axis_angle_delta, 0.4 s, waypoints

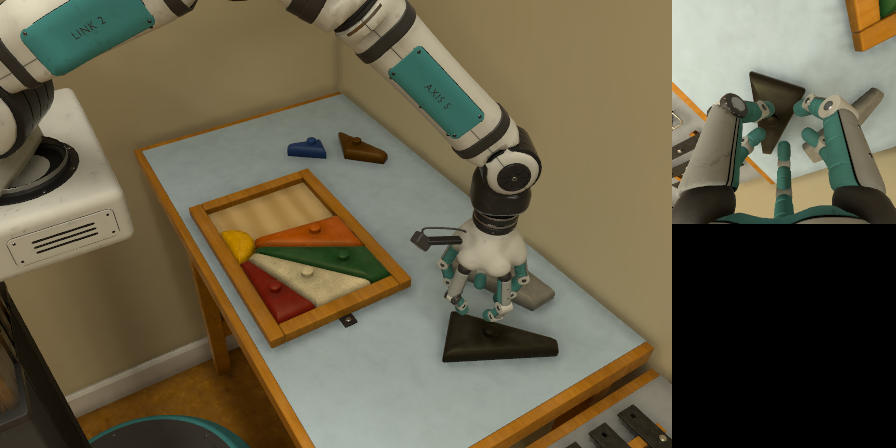R 598 -307 90, 0 1 -100, 99 14 0, 48, tips 0 -32 146, 31 -10 147, 19 26 147, -19 26 146, -31 -10 147. Base. Camera 113 -744 763, 37 67 -65, 87 -49 -2

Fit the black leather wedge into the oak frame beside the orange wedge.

position: 1.1 -3.1 -2.3; rotation: -0.88 -0.46 -0.07 0.5; gripper: 4.8; thumb: 0.0 0.0 0.1; index: 0.0 0.0 0.1; middle: 0.1 0.0 0.1; ring: 0.0 0.0 0.1; little: -0.1 0.0 0.0
base: 0.0 0.0 0.0
